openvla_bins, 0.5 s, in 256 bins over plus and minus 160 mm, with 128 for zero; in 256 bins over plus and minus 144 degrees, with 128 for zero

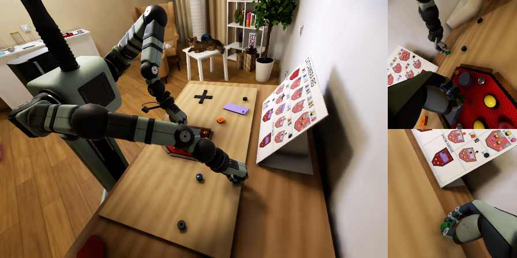R 142 172 626, 11 74 67, 99 -9 -6, 10, tips 13 28 104, 20 50 106, 5 51 105, -8 35 52. L -60 7 784, 15 77 63, -77 -31 56, 10, tips 13 -28 105, 20 -50 105, 5 -50 105, -9 -34 51. Base. Camera 590, -11 -74 -66

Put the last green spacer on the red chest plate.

128 128 128 128 128 128 0 127 127 128 128 128 128 128 127 128 128 128 127 131 148 146 128 128 128 22 128 130 128 128 128 128 128 127 128 128 128 129 128 128 128
